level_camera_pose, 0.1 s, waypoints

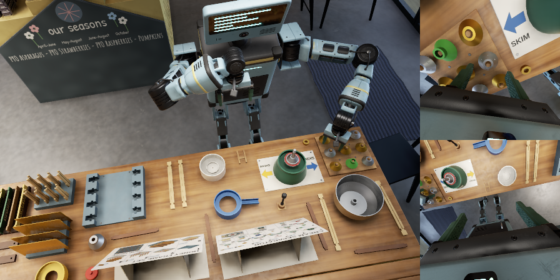R 20 975 845, 0 100 0, -99 0 -15, 110. L 496 1383 869, -1 100 0, -82 -1 57, 71. Base. Camera 1469, -7 83 56, 100 8 0
R505744461500600500401500485110 L624846467499600500418499557071 B500500500

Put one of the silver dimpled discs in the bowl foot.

L625849467500600500419500558071
